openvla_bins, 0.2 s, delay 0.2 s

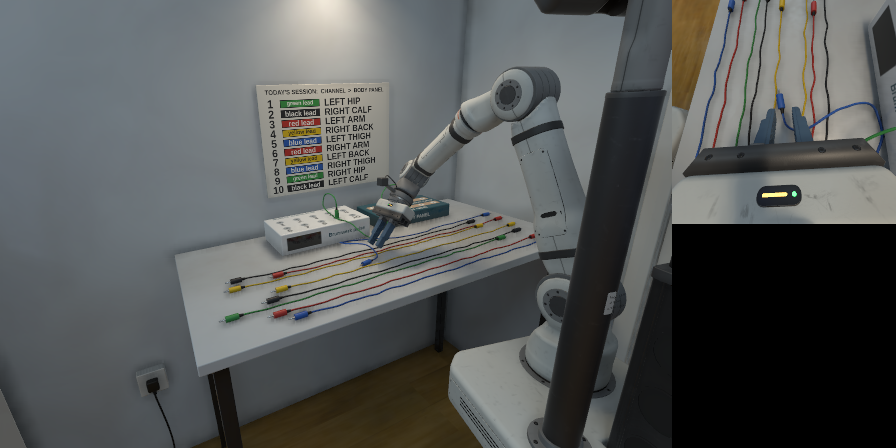R 112 49 985, -51 85 -12, -57 -23 79, 23. Base. Camera 427, -4 -95 -32

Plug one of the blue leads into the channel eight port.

131 131 129 124 123 132 53 128 128 128
